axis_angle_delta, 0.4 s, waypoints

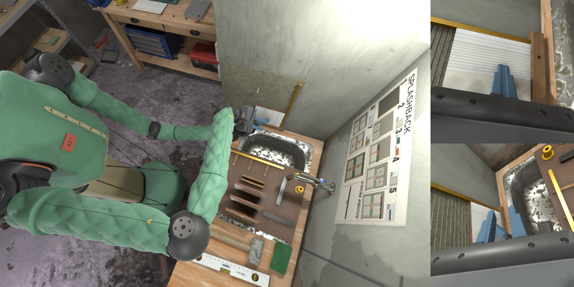R 918 16 221, 78 -13 -61, -45 -80 -39, 24. L 975 97 102, 96 27 -11, -11 -3 -99, 0. Base. Camera 735 -379 1053, -5 38 -93, 99 -12 -10

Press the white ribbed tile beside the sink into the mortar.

right position: -0.1 -0.2 0.1
left position: 0.5 0.8 0.1; rotation: 0.22 -0.94 0.26 0.1
base: 0.0 0.0 0.0
